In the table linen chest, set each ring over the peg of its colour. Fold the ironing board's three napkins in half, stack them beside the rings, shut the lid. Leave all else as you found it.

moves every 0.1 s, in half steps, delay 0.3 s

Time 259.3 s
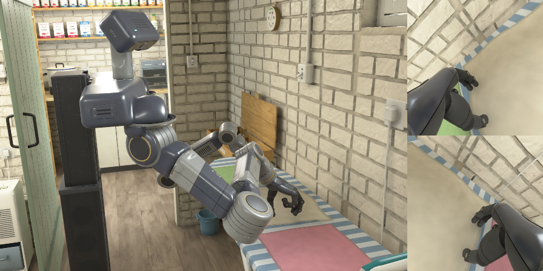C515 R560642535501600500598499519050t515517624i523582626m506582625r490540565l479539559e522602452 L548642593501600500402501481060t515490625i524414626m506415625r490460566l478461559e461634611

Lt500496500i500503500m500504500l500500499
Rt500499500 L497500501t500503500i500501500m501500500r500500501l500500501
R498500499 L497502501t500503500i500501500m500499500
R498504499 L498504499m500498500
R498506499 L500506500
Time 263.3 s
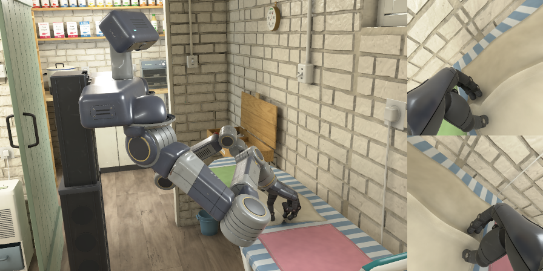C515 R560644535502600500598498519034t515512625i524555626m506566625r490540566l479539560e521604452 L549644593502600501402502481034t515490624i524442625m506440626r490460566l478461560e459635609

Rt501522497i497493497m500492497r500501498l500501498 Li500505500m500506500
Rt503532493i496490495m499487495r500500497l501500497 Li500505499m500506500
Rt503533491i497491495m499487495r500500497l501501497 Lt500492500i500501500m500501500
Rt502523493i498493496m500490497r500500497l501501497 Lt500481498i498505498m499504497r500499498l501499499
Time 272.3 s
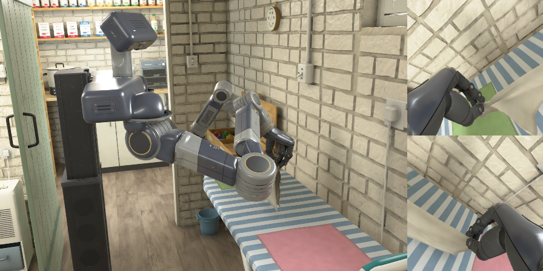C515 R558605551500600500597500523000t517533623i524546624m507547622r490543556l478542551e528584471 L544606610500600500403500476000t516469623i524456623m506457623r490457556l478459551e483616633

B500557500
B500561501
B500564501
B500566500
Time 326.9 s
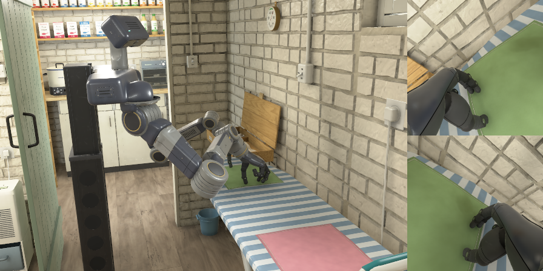C515 R545644612500600507598499522045t515515624i524569625m507581625r490540566l479539560e501608527 L534644661503600494403501478047t515489624i524431625m507423625r490460566l479461560e445634685

R499506502t500506500i500495500 Li500505500m500504500
Ri500495500 Li500505500m500504500
Rt500502500i500495500 Li500506500m500504501
R498506499i500495500 Li500506500m500504501
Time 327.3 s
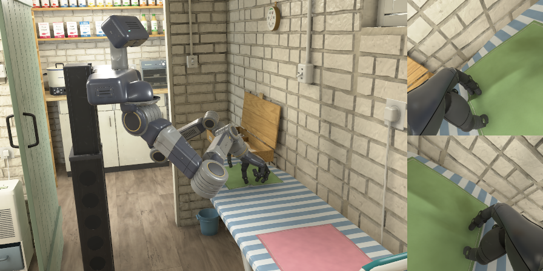C515 R545644612500600507598499522039t515518625i524563625m507582625r490540566l479539560e501608527 L534644661503600494403501478042t515489624i524437626m507427625r490460566l479461560e445633685

Ri500494500 L498508499i500507499m500505500
Ri500494500 Li499507499m500505500
Ri500494500 L496508500i500506500m499500500
Ri500494499 Li500505500
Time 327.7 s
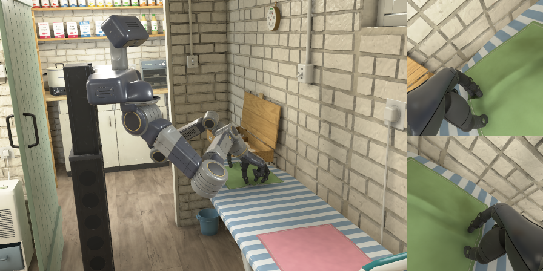C515 R545644612499600507598499522036t515519625i524557626m507581625r490540566l479539560e501608527 L534644661503600494403501478038t515489624i524443626m507430625r490460566l479461560e445634684

Rt500507499i499497499m500497500 Lt500496500m499500500
Rt501516497i498494497m500493499r500500498l500500498 Lt501487499i498503498m500505499r500500499l500500499
Rt502525494i497492496m499488498r500500497l500500497 Lt502478497i497506497m500510497r500500497l501500497
Rt502523493i498493496m499487497r500500497 Lt502472494i497508496m500513496
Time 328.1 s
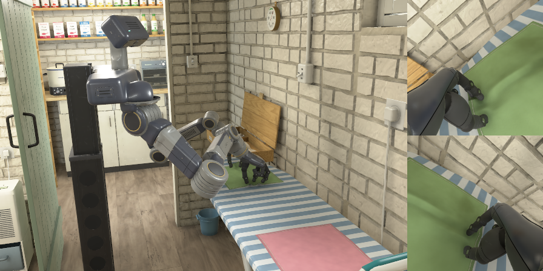C515 R545644612500600507598499522032t515519625i524550626m507582625r490540566l479539560e501608527 L534644661503600494402501478033t515488624i524450626m506432625r490460566l479461560e445634684

Rt502520494i498493497m499490498r500500497l501501497 Lt502475495i499506497m500511497r500500497l501499497
R500506500m500494499r500500497 Lt501482496m500508499r500500497l501500497
R500506500t503514496m500496500r500500497l501501498 Lt501482495i499503498
R497504501t503514496m500496500r500500497l500500498 Lt501482495i497504498m500505499r500500497l500500498
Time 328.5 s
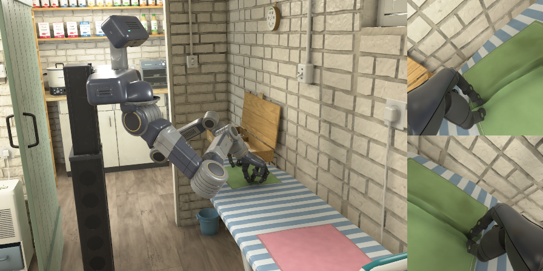C515 R545645612500600507598499522011t515531623i522544623m506571623r490540563l479539557e501608527 L534645661502600493402501478009t516474623i521460621m506441622r490460563l479461558e445634684

R497506501l500500498 Lt501482495m499505500l500500498
Rt503514495m500497500r500501497l500500498 Lm499505499r500499497l500500498
Rt504514495m500497500l500501498 Lt502483495i497508496l500499498
Rt504514495 Lt502483494m500505498
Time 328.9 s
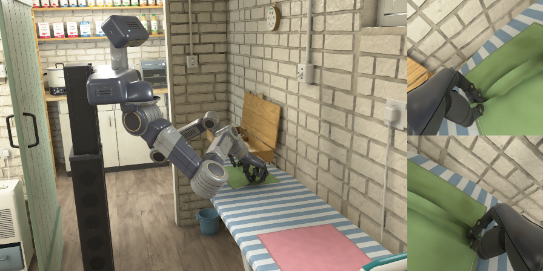C515 R545645612500600507598499522000t514539621i523543623m506565622r490540560l479540554e501608527 L534645661502600493402501478001t516469622i523457623m506448621r490460560l479461555e445634684

Rr499501499 Lr499499498l500499499
R498506499m500498500l500501499 Ll500499499
Rr499502499 Lr500499499
Rt505510496 Lr500498499l500499499
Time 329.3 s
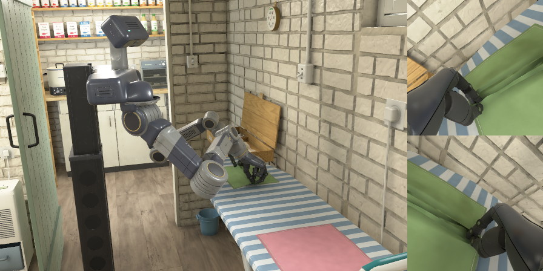C515 R545645613500600507597499522000t513543621i523543623m506561622r490541557l479541552e501608527 L534645661502600493402501478000t514467623i518454624m505450622r490459558l479460552e445634684

R497504498
R497498498 L498498503
R498492499m500498500 L498492503
R498486499 L499486502
R497482501t504510496 L497482501
R497482501 L497484501
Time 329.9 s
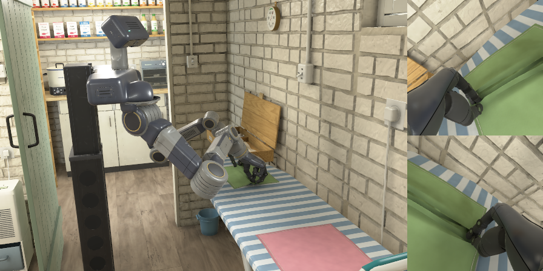C515 R545645612500600507598499522000t513545620i523543623m506561622r490543556l478542551e501608527 L534644661502600493402501478000t514467623i518454624m506450622r490457556l478458551e445634684

R497482501 L498484499
R498482499t505510496 L498484499
R498484499 L498484499
R498484499 L498484499
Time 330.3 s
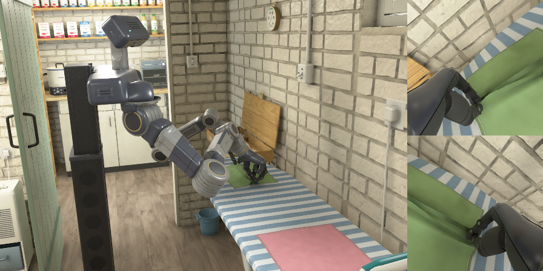C515 R545642612499600507598499522000t512546620i523543623m506559622r490543556l478542551e502607528 L534641661502600494403501478000t514467623i518454624m506451622r490457556l478458551e446633685

R497484501 L498484499
R497484501 L499484502
R497484501 L499486502
hold
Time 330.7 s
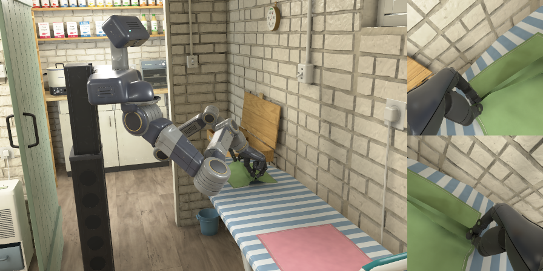C515 R545638612499600507598499522000t512546620i523543623m506560622r490543556l478542551e503606528 L534638661502600494403501478000t514467623i518454624m506451622r490457556l478458551e449632686

R500496500
hold
hold
hold
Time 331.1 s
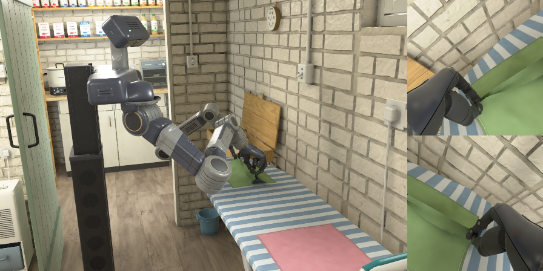C515 R545636612499600507598499522000t512546620i523543623m506560622r490543556l478542551e504605528 L534635661502600494403501478000t514467623i518454624m506451622r490457556l478458551e450631687

R496508500 L497500501498500499500
R494514501498500499500e500500500 L497502501
R496516500 L497502501496500500500
R496516500496500500500 L498502499
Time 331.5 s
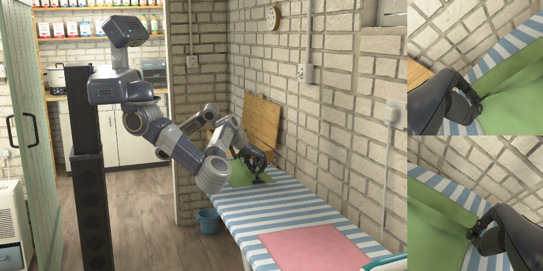C515 R546636612499600507598499522000t512546620i523543623m506560622r490543556l478542551e504605528 L534636661502600493403501478000t514467623i518454624m506451622r490457556l478458551e450631687

R494516501 L498502499497500498500
R496516502498500499500 L497504501497500498500
R496516500498500499500 L499502502496500500500
R496516500498500499500 L499502502
